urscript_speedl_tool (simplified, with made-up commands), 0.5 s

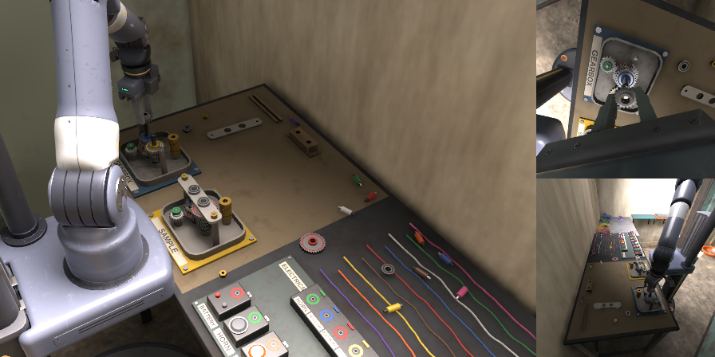R -301 793 1127, 0 100 0, 39 0 92, 31. Base. Camera 939, 1 67 75, 100 -1 0

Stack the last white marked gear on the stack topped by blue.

speedl(in_tool([0.014, 0.002, 0.017, 0.00, 0.00, 0.00]), a=5)
rq_move(253)
set_base([0.000, 0.000, 0.000])
